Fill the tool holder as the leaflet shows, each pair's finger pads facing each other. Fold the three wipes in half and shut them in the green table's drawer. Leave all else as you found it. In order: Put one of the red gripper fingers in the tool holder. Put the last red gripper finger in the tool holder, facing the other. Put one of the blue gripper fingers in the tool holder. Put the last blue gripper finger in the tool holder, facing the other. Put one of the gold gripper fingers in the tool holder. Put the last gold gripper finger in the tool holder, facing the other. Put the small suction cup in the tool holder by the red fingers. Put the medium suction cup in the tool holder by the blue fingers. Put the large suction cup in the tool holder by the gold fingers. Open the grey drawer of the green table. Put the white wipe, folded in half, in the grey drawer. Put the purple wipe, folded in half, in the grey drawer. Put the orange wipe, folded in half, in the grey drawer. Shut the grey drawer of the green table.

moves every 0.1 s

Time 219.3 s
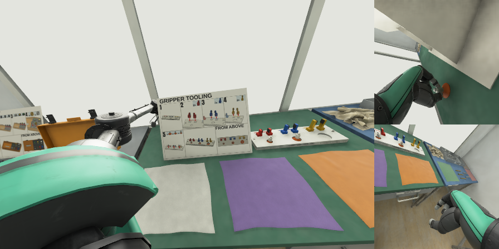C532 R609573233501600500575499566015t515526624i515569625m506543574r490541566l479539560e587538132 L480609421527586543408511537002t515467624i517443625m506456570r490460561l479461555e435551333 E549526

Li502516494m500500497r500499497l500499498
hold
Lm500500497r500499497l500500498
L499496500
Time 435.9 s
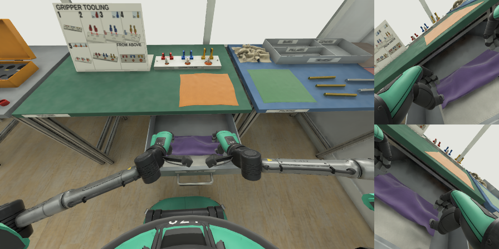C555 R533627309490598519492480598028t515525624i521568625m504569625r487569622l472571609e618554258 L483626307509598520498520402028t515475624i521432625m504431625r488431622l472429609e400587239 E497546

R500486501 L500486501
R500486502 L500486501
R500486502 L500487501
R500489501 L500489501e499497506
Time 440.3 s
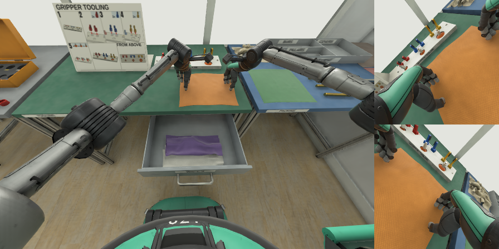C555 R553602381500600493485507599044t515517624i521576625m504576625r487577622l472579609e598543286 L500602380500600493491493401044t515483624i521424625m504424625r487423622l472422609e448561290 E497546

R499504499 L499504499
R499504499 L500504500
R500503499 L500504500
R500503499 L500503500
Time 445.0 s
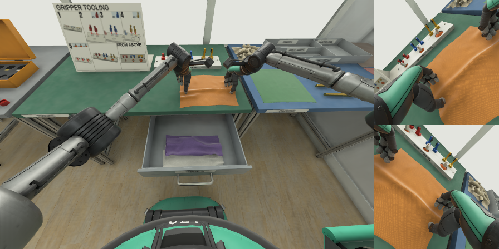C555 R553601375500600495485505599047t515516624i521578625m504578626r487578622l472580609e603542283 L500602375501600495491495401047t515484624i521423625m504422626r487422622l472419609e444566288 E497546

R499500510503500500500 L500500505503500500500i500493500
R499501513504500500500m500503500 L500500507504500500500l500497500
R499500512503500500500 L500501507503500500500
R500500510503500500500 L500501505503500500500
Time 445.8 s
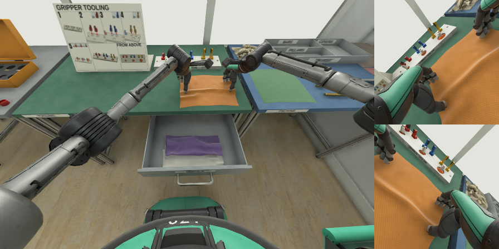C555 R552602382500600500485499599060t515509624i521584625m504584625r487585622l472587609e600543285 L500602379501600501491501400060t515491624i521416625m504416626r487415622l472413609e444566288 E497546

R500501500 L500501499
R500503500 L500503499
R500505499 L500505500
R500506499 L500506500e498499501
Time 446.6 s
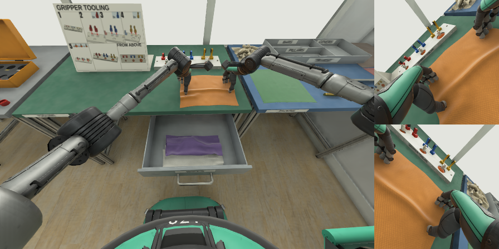C555 R552604382500600501485499599060t515509624i521584625m504585625r487585622l472587609e600544285 L501604379501600501491501400060t515491624i521416625m504416625r487415622l472413609e444566288 E497546

hold
R500503499t500507500i500494500m500495500r500494500l500495500 L500503499t500493500i500506500m500506500r500505500l500505500
R500503498t500513500i500489500m500489500r500489500l500489500 L500503498t500488500i500511500m500511500r500511500l500511500
R501503497i500488500m500488500r500488500l500488500 L499503497t500487500i500512500m500512500r500512500l500511500
R501503497t501500500i500495500m500490500r500495500l500496500 L499504497i500505500m500511500r500505500l500503500
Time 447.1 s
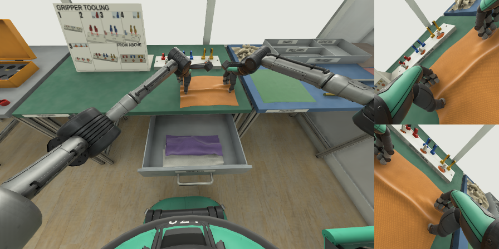C555 R553603381499600501485499599044t514515624i521574625m504575625r487574622l472575609e601544285 L501604378501600501491501400043t515483625i521427625m504424626r487426622l472424610e444566288 E497546

R501503497i500496500r500497500l500497500 L499504497t500496500i500503500m500505500r500504500l500503500
R501504498t501506500i500497500m501500500r500495500l500495500 L499504497t500496499i500503499m500502499r500505500l500506500
R501503497t502517497i500490498m500498499 L499504496t501485497i499510498m500506498r500507500l500507500
R501503495t503528494i499485496m500494498 L499504495t502475494i499515497m500509498l500505500
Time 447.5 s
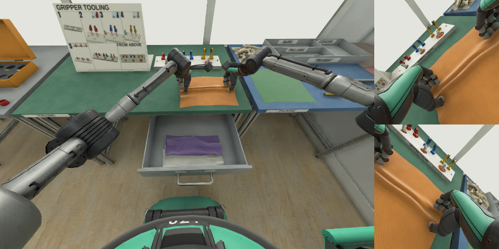C555 R553603380499600501485499599033t515522623i521569625m504571624r487569622l472571609e602544284 L501604376501600501491501400031t515475623i521432624m504427625r487432622l472429610e442567287 E497546

R501503496t503529492i499484496m500492498r500497500l501497500 L499503496t503473493i499515497m500509498l500503500
R501502498t501518495i499489498m500493499r500495500l501495500 Lt502484495i500510498m500509499r500504500l500504500
Rt500502500i500495500r500494500l500494500 Lt500498500i500503500r500506500l500506500
Rt499494503i500498501m500498501r500494500l500494500 Lt499505503i500502501r500506500l501506500
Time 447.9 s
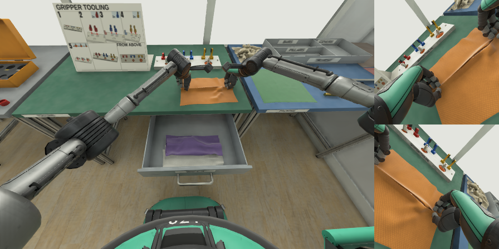C555 R553604379499600501485499599005t517541619i520560623m504564623r487563622l472565609e602544283 L500604376501600501491501400005t517458620i520441623m504436623r487437622l472435610e442568287 E497546

Rt499493503m500498501r500495500l500495500 L499502499t499507503i500501501m500502501r500505500l501505500
Rt499493503i500499501r500496500l500496500 Lt499507503r500504500l500504500
Rt499494503i500500501m500499501r500497500l500497500 Lt499505502r500504500l500504500
Rt499487503i501513502m500508502r500511500l501508500 Lt499504502i500500501m500501501
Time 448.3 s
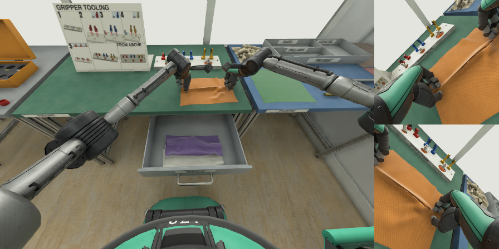C555 R553604379499600501485499599013t515533623i520559625m504563625r487559622l472561609e602544283 L500604376501600501491501400011t516466623i521442624m504437624r487442622l472440610e442568287 E497546

Ri501516501m500511501l501510500 Lt499503501
Rt500488502i501517501m500512501r501511500 Lm500502500r500501500l500502500
Rt500490501i501513500m500509500l500507500 Li500501500m500503500r500502500
Rt500490501i500508500r500502500
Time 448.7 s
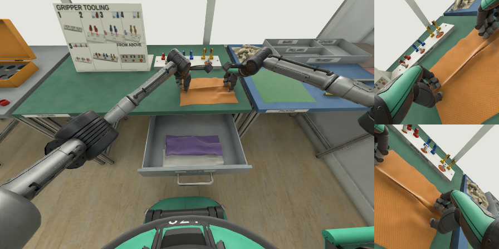C555 R553603379499600501485499599033t515527624i522576625m504574625r488571622l473572610e602544283 L500604376501600501491501400013t515468624i520442625m504437625r487444622l472442610e442568287 E497546

Rt500490501 Lt500501500m500502500
Rt500489501i500501500m500501501
Ri500499500 Li500499500l500501500
Rt500490501i500497500m500499501 Lt501494498i500503499m500504499
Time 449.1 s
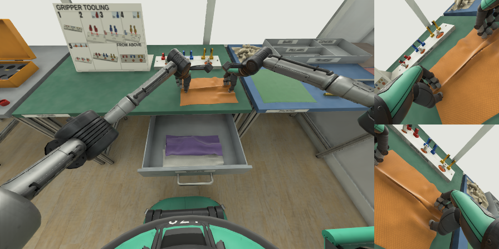C555 R553603379500600501485499599039t515522624i521578625m504575625r487572622l473574610e602544283 L500604376501600501491502400013t515468624i520442625m504437625r487445622l472443610e442568287 E497546

Rt500491501i500494500m500499501 Lt501485495i500508497m500506498
Ri500494500m500498500 Lt503476491i500513495m500509497
Rt500494501m500498500 Lt502479492
Rm500497500 Li499512495r500501500
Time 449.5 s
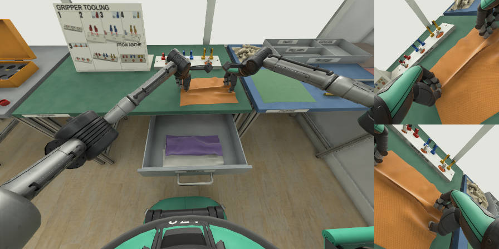C555 R553603379500600501485499599039t515519624i521572625m504575626r487572622l473574610e602544283 L500604376501600501491501400001t516459621i521444624m504443624r487445622l472444610e442568287 E497546

Rt500496501m500496500 Lt502482492i499513495m501505498r500502500l500501500
Rt500497500 Li499514495m501506498l500502500
Lr500502500
Rt500497500m500498499 Lt502482492m500506498
Rt500498500 L500503500i498515494m500506498r500502500l500502500
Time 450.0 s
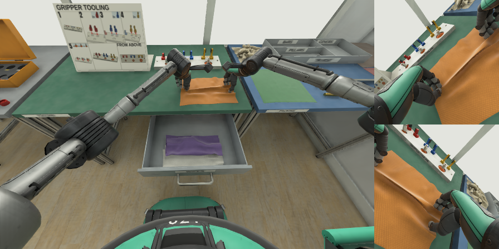C555 R553603379500600501485499599037t515519624i521571625m504572626r487572622l473574610e602544283 L500604376501600501491501400000t517458621i522445625m504443624r487447622l472445610e442568287 E497546

Rt500499500 Lm500507498
Rt500499501 Lt501482492r500502499
Rt500499501m500501500 Li497516494l500501499
Lt501481492m501507497
Rt500499500 Lr500501500l500501500
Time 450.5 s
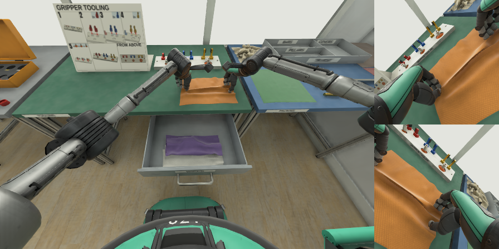C555 R553603379500600500485499599035t515521625i521572625m504571625r487572622l473574610e602544283 L501604376501600501491501400000t515457621i519445626m504445625r487449621l472448609e442568287 E497546

Rt500499500 Lt503480491i500517493r500502500l500501500
Lm500508497l501502500
Li500518493
Rt500500501
Lt502480491m501507497r500501500
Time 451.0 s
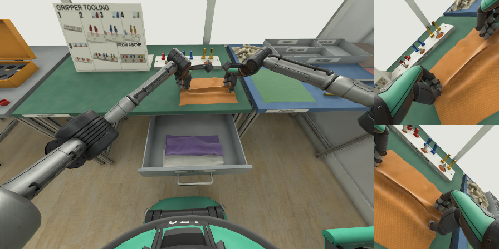C555 R553603379500600500485500599035t515521625i521572625m504571625r487572622l473574610e602544283 L501604376501600501491501400000t516457622i523445626m503446625r487451621l473450609e442568287 E497546

Lt502479491m501507497r500502500l500501500
hold
Rt500501499 Lt502479490i497518492
Li497519492m501508496l500501500
hold
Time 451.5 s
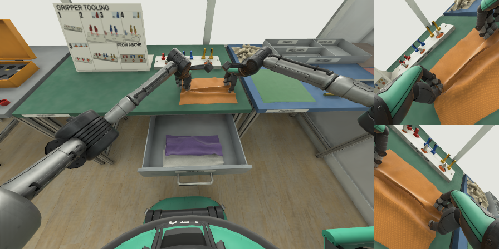C555 R553603379500600500485500599035t515522625i521572625m504571625r487572622l473574610e602544284 L501604376501600501491501400000t517456622i525446626m504446625r487453622l473451609e442568287 E497546

hold
Li492512495
Lt502479490
Li494513494
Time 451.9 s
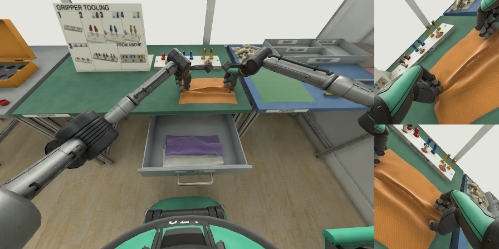C555 R553603379500600500485500599035t515521624i521572625m504571625r487572622l473574610e602544283 L501604376501600501491501400000t516453621i521449625m504446625r487453621l473451609e442568287 E497546

Rt500502500 Li499515493
hold
Ri499499500 Li499516493
hold
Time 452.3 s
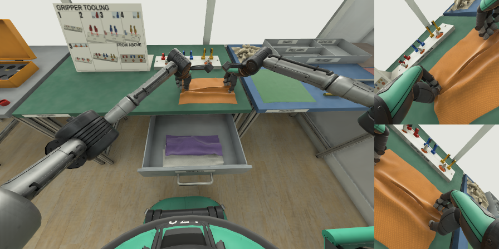C555 R553603379500600500485499599035t515522624i521572625m504571625r487572622l473574610e602544283 L501604376501600501491501400000t514453621i519448626m504447625r487453621l473451609e442568287 E497546

Lt504482491
Rt501503500 Lm501509496
hold
hold
Ri501500500
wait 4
Ri500501500
hold
hold
Rt501503499
hold
hold
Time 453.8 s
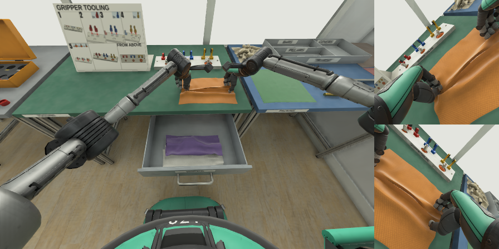C555 R553603379500600500485499599035t515522624i521571625m504571625r487572622l473574610e602544283 L500604376501600501491501400000t515453621i522449626m504446625r487453621l473451609e442568287 E497546

Rt501504500
R500503501
hold
Rm500500501
R500503502
hold
hold
Rt500505500
Rm500501500
hold
Rt500505499
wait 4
R500503502
Rt500506499
hold
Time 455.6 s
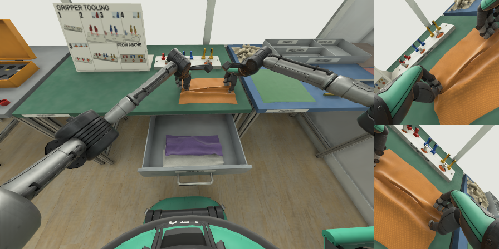C555 R553603379500600500485500599034t515522625i521572625m504571625r487572622l473574610e602544284 L500604376501600501491501400000t515453621i522449626m504446625r487453621l473451609e442568287 E497546

R500502502
hold
hold
R500502502m499501500
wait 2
Rt500503499
Ri499500500m500501501
hold
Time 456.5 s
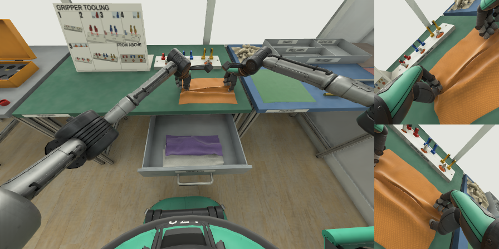C555 R553603380500600500485500599031t515525624i521571625m503571625r487572622l473574610e602544284 L500604376501600501491501400000t515453621i522449626m504447625r487453621l473451609e442568287 E497546

hold
Rt501500500m501502501
Rm501503501
Rt500499501i501500501
Rt500498501
Rm500503501
Rt500497501m500503501
hold
Rt499496501
Rt499496500
Rt499495500
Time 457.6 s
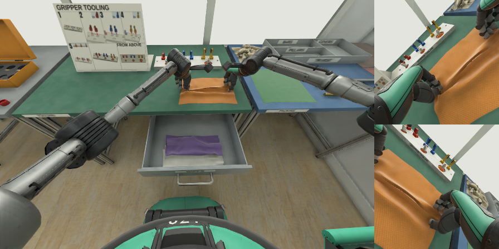C555 R553603380500600501485499599032t515524624i521571626m504572626r487572622l473574610e602544284 L500604376501600501491501400000t515453621i522449626m504447625r487453621l473451609e442568287 E497546

Ri500501499
Rt499496500m499501500
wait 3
Rt500497501
hold
hold
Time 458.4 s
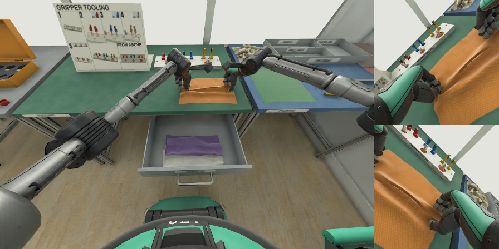C555 R553603380500600501485499599034t515522624i521572625m504572625r487572622l473574610e602544284 L500604376501600501491501400000t515453621i522449626m504447625r487453621l473451609e442568287 E497546

hold
Rm501500500
hold
hold
hold
hold
Rt501497500
hold
hold
hold
hold
Rm499499501
Rt500497501
hold
hold
hold
Rm500500499
hold
Rt501499500
hold
hold
R500502500
hold
Rt500498500
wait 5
Rt500499500
hold
hold
Rt500499501
hold
hold
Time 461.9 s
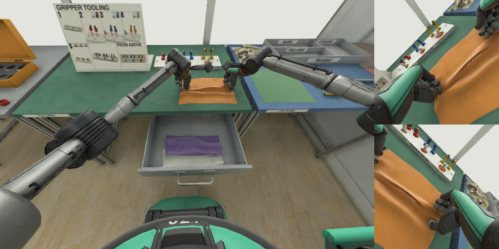C555 R553603380500600501485499599034t515522625i521572625m504571625r487572622l473574610e602544284 L500604376501600501491501400000t515453621i522449626m504447625r487453621l473451609e442568287 E497546

hold
Rt500499500
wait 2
R500500500t500497500i500502500m500502500r500502500l500502500 L499501500
R500498500 L499500500
R500495500t500496500 L500497500
R500492500 L500493500
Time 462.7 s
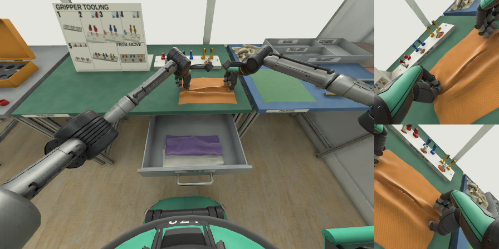C555 R553602379500600500485500599039t515519625i521573625m504573625r487574622l473576610e602544283 L500603375501600501491501400000t515453621i522449626m504447625r487453621l473451609e442568287 E497546

R500491499t500500499e502493500 L500492500
R500492498t500501500 L500492499
R500494498 L500493500
R500496499 L500495500
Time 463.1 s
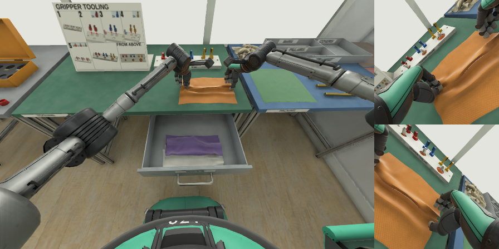C555 R553599379500600501485499599039t515520624i521574625m504573625r487574622l473576610e603541283 L500600375501600501491501400000t514452621i522449626m504447625r487453621l473451609e442567287 E497546

L500498500
R500499500
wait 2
R499500499t500504500i500497500m500497500r500496500l500498500
R499501498t500505500i500496500m500495500r500494500l500492500
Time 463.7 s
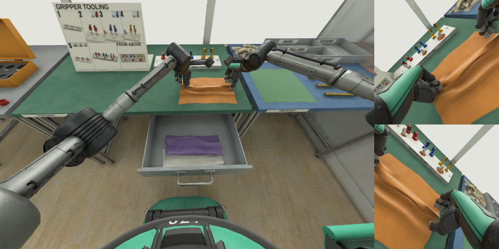C555 R553599379500600501485499599037t515521625i521573625m504573625r487573622l473576610e603541283 L500600375501600501491501400000t514452621i522449626m504447625r487453621l473451609e442566287 E497546

R499501498500499500500t500505500
R498502498500498500500t500505500i500496500m500495500r500495500l500496500
R498502497500498500500t500505500i500496500m500496500l500498500
R498502497500498500500
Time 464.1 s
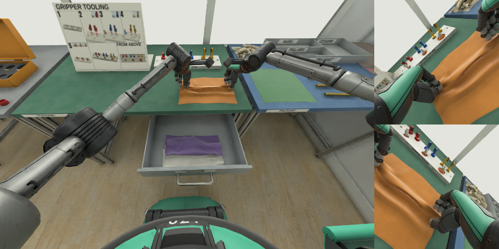C555 R552599378500600501483499599027t515526625i521569625m504567625r487567622l473569610e603542283 L500600375501600501491501400000t514452621i522449626m504447625r487453621l473451609e442566287 E497546

R498502497500498500500t500502499i499500500m501500500
R498502497500498500500t501510497i500496499m500498499
R498502498t500501500i500501500m501500500r500499500l500499500
R499501499500499500500t500506499i500497500m500498500r500496500l500496500
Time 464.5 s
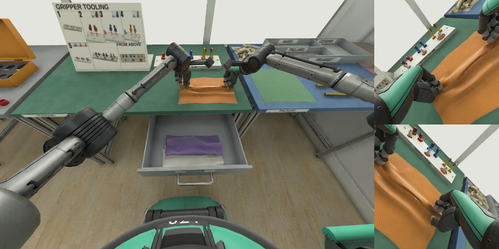C555 R551600377500600501480499598017t516533623i521565625m504565625r487566622l473568610e604542282 L500600375501600501491501400000t514452621i522449626m504447625r487453621l473451609e442566287 E497546

R499500499t501511497i500494499m500497499
Rt501515495i500492498m500496499r500496500l500496499
Rt499492502i500502501m500501501r500503500l500503499
Ri500505502l500504500
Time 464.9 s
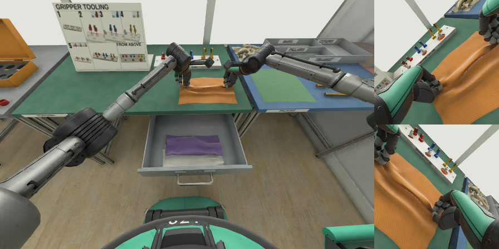C555 R551600377500600501480499598001t517544620i521559623m504562624r487561622l472563609e604542282 L500600375501600501491501400000t514452621i522449626m504447625r487453621l473451609e442566287 E497546

hold
R500500500
R500502500
R500504500i500501500
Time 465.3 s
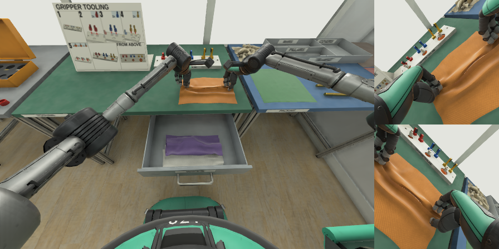C555 R551600377500600501480499598020t515529625i521564626m504564625r487565622l472568609e604542282 L500600375501600501491501400000t514452621i522449626m504447625r487453621l473451609e442566287 E497546

R500505500
R500506499
R500508499
R501508499i500504501 L500500500
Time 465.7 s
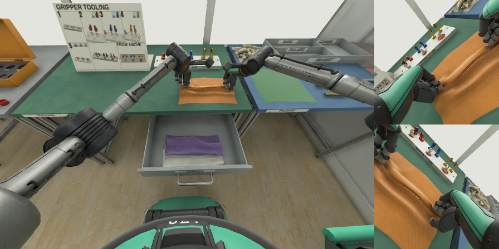C555 R551602377500600501480499598020t515529625i521564625m504564625r487566622l472568609e604543282 L500600375501600501491501400000t514452621i522449626m504447625r487453621l473451609e442567288 E497546

R500504501i500501500
Rm500501500
hold
Rt500501500m500502501
Ri501502501
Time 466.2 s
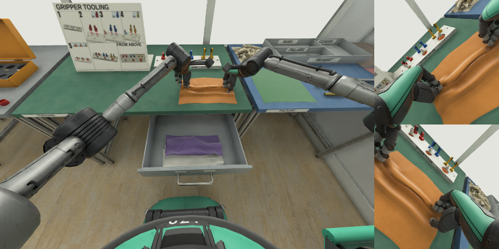C555 R551603377500600501480499598020t515528625i521564625m504564625r487566622l472568609e603543282 L500600375501600501491501400000t514452621i522449626m504447625r487453621l473451609e442567288 E497546

Rt500502500r500499500l500499500
R500503499t500506499i500497500m500496500r500494500l500495500
Ri500495500
R501503498t500506500m500495500r500494500l500494500
R501503496i500495500m500495500r500494500l500494500
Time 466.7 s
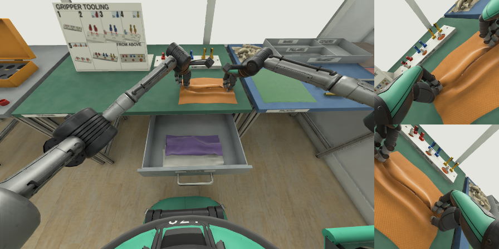C555 R551603377500600501480499598012t515534624i521561626m504561625r487560622l472562609e604543282 L500600375501600501491501400000t514452621i522449626m504447625r487453621l473451609e442567287 E497546

R501503495t500503500i500494500m500495500r500494500l500494500
R501503495t500505500i500494500m500495500r500493499l500494500
R501503495t500505500i500494500m500500499r500493499l500494500
Ri500493499m500500499r500494500l501494500
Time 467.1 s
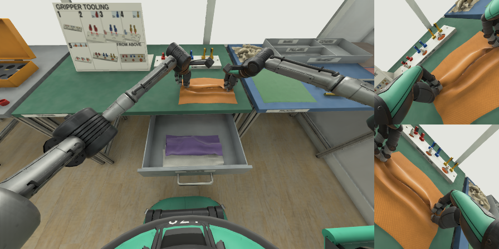C555 R551603376500600501480499598004t515538625i521555626m504560626r487552622l472555610e605543281 L500600375501600501491501400000t514452621i522449626m504447625r487453621l473451609e442567287 E497546

R501503497t500505500i500493499r500495500l501494500
R501503497t500506500i500497499
Rt500507499
Rt500508499i499497499r500501500l500500499
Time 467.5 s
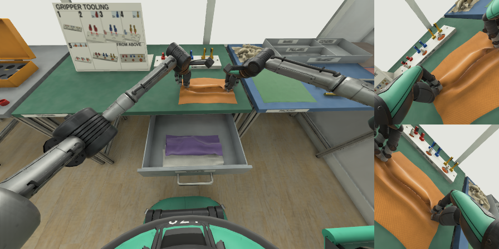C555 R551603375499600501480499598002t515539626i522554627m504560625r487547622l473549610e605543281 L500600375501600501491501400000t514452621i522449626m504447625r487453621l473451609e442567287 E497546

Rt501515494i499488496m500497499
Rt503525489i498483494m500494498
Rt504534485i497478491m500491497r500499500
Rl500499500
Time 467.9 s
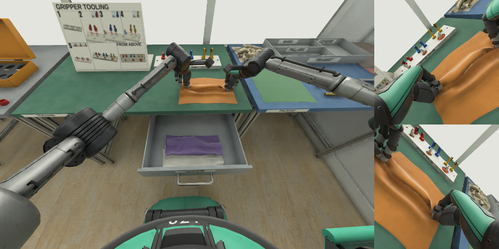C555 R551603375499600501480499598000t514542625i521553626m504555624r487548622l472550609e605543281 L500600375501600501491501400000t514452621i522449626m504447625r487453621l473451609e442567287 E497546

Rt504532486
hold
Rt503531486m500495498
hold
hold
Rt503531485m501495498
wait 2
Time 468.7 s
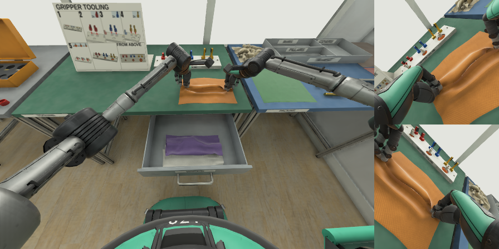C555 R551603375499600501480499598000t515545625i524553627m504554624r487547622l472549609e605543281 L500600375501600501491501400000t514452621i522449626m504447625r487453621l473451609e442567287 E497546

R501502499
R501501499
R500499500
R500497500
R500495500
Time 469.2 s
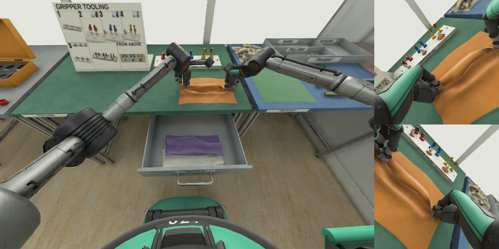C555 R551602375500600500480499598000t515546625i524553626m504554624r487547622l472549609e605543281 L500600375501600501491501400000t514452621i522449626m504447625r487453621l473451609e441567287 E497546

R500495499
R500495499
R500495500
R500496500
